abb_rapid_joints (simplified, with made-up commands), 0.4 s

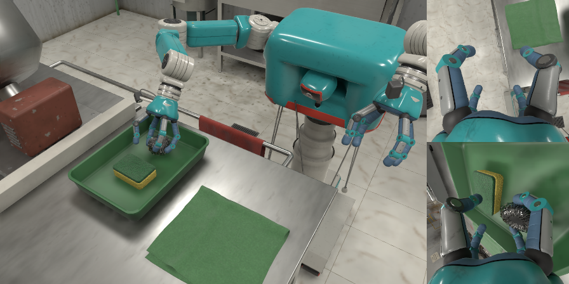R joints 91 60 -65 87 67 -67 -88, 680 -248 61, 67 7 -74, -59 66 -47, 70, tips 0 -42 123, 41 0 123, 0 41 123, -42 0 123. L joints 116 66 -71 85 -87 83 -8, 598 243 226, 56 -10 -82, 44 -80 40, 96, tips 0 54 123, 55 0 123, 0 -55 123, -55 0 123. Torso joints 264. Camera 1172 270 672, -63 -42 -65, -55 83 0
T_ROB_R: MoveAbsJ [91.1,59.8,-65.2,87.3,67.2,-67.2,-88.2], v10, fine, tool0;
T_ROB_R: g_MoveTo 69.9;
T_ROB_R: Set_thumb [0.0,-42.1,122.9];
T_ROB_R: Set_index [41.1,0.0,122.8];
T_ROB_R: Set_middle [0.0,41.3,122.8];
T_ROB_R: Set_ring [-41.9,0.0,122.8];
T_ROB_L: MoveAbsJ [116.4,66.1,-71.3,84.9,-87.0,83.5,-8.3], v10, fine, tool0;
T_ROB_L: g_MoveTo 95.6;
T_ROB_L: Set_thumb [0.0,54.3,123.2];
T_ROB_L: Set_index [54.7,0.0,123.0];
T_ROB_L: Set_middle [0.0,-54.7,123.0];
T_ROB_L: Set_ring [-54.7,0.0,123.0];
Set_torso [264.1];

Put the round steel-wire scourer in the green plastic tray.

T_ROB_R: MoveAbsJ [90.2,59.7,-65.5,87.9,66.3,-66.5,-87.6], v30, fine, tool0;
T_ROB_R: g_MoveTo 54.8;
T_ROB_R: Set_thumb [0.0,-42.2,122.9];
T_ROB_R: Set_index [29.8,0.0,121.1];
T_ROB_R: Set_middle [0.0,30.2,120.7];
T_ROB_R: Set_ring [-42.6,0.0,123.1];
T_ROB_L: g_MoveTo 95.8;
T_ROB_L: Set_thumb [0.0,54.5,123.2];
T_ROB_L: Set_index [54.6,0.0,122.8];
T_ROB_L: Set_middle [0.0,-54.6,122.8];
T_ROB_L: Set_ring [-54.6,0.0,122.8];
